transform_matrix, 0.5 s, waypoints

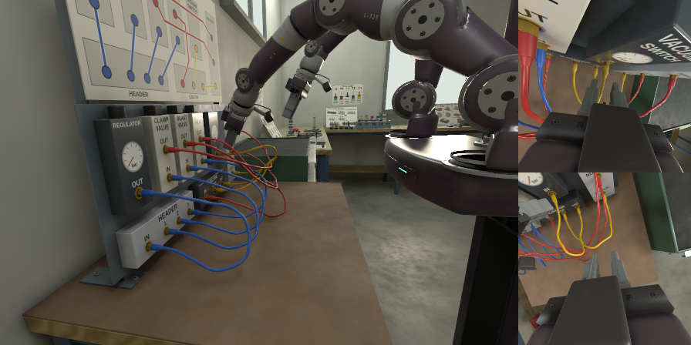R 432 -271 298, 43 4 -90, -13 -99 -10, 25. L 608 -134 220, 45 -36 -82, 1 -91 41, 25. Base. Camera 334 647 330, 22 -94 -25, -98 -21 -4
right matrix: 0.894 -0.127 0.429 0.432 -0.160 -0.986 0.039 -0.271 0.418 -0.104 -0.902 0.298; gripper: 0.025
left matrix: 0.893 0.006 0.449 0.608 0.189 -0.912 -0.363 -0.134 0.408 0.410 -0.816 0.220; gripper: 0.025
base: 0.000 0.000 0.000

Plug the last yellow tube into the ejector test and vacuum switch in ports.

right matrix: 0.894 -0.128 0.430 0.432 -0.160 -0.986 0.039 -0.271 0.419 -0.103 -0.902 0.298
left matrix: 0.895 0.008 0.445 0.509 0.189 -0.913 -0.362 -0.110 0.403 0.408 -0.819 0.295
